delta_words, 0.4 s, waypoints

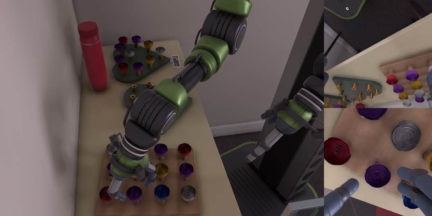R -70 658 373, 1 100 1, 78 -1 63, 51, tips 0 -34 146, 12 33 147, -12 33 147. L 248 579 472, -36 91 21, -51 0 -86, 126, tips 0 75 145, 12 -74 147, -12 -74 147. Base. Camera 744, 0 71 70, 100 0 0

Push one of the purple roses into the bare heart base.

R down 6 near 1 tipaway 0 close 1t500502500i500498500m500498500 L right 0 tipaway 0 B500500500
